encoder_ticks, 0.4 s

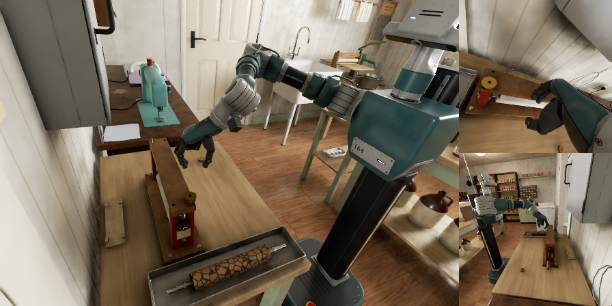R joints 109 44 -106 105 -115 79 -93, 598 -154 955, 1 0 -100, 92 -38 1, 39, tips 15 20 124, 24 74 126, 6 74 126, -10 40 66, -21 39 59. Torso joints 600. Base. Camera 765 343 1339, -40 -74 -55, -90 42 10
3292,2547,837,3241,737,2950,988,39,15,20,124,24,74,126,6,74,126,-10,40,66,-21,39,59,600,0,0,2048

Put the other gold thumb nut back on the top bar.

3298,2750,794,3337,703,2845,838,39,15,20,124,24,75,126,6,75,126,-10,40,65,-21,39,59,599,0,0,2048
